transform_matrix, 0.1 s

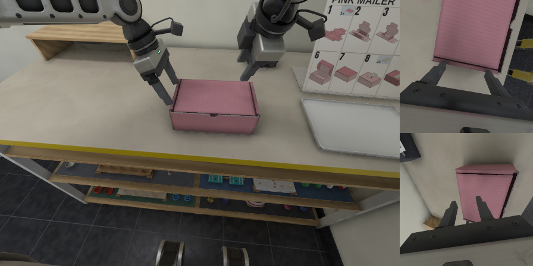R 516 -70 165, 42 16 -89, -88 -16 -45, 44. L 510 124 90, 1 -36 -93, -100 -1 0, 90. Base. Head 5 50. Camera 116 7 372, 64 6 -76, 9 -100 0
right matrix: 0.210 -0.881 0.424 0.516 -0.975 -0.157 0.157 -0.070 -0.072 -0.446 -0.892 0.165; gripper: 0.044
left matrix: 0.007 -1.000 0.005 0.510 -0.935 -0.008 -0.355 0.124 0.355 -0.002 -0.935 0.090; gripper: 0.090
base: 0.000 0.000 0.000
head: 0.088 0.872

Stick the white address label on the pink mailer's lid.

right matrix: 0.258 -0.835 0.485 0.553 -0.965 -0.196 0.176 -0.096 -0.052 -0.514 -0.856 0.165; gripper: 0.040
left matrix: 0.009 -1.000 0.003 0.510 -0.938 -0.009 -0.346 0.125 0.346 0.000 -0.938 0.083
head: 0.090 0.870
